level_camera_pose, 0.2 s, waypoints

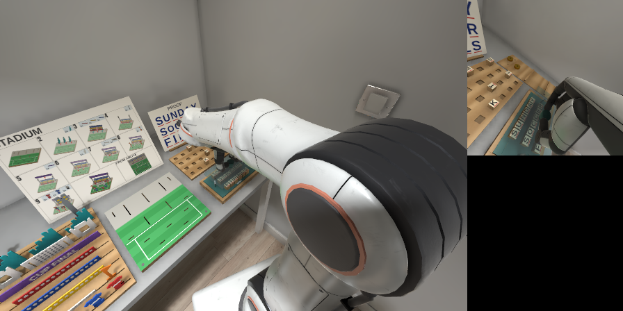R -9 557 521, 1 100 -1, 69 0 72, 9, tips 25 45 154, 26 87 156, 9 64 89, -14 61 79, -31 59 72. Camera 637, 0 70 72, 100 0 0
R498639380501600499569500572009t500500500i500500500m500500500r500500500l500500500

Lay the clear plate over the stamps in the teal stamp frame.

R497640380501600499569500572000t501508496i501491496l501500500
